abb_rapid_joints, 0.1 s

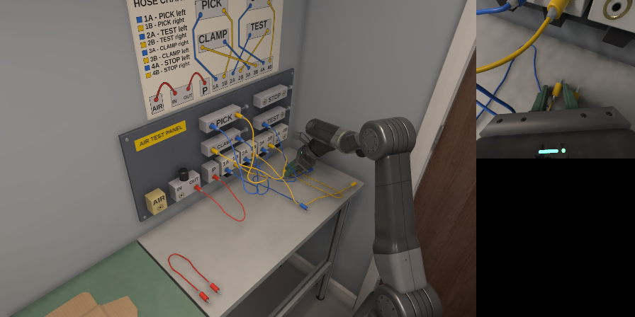R joints 29 39 68 39 58 -76, 637 -239 16, 53 32 -78, 51 -86 0, 28. Torso joints 219. Base. Camera 33 640 804, 58 -58 -57, -70 -71 0
MoveAbsJ [28.7,39.0,68.2,39.1,57.7,-76.4], vmax, fine, tool0;
g_MoveTo 28.4;
Set_torso [218.9];
Set_base [0.0,0.0,0.0];

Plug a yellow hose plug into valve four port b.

MoveAbsJ [28.7,39.1,68.1,39.1,57.7,-76.4], vmax, fine, tool0;
g_MoveTo 0.3;
Set_base [-0.2,0.0,0.0];
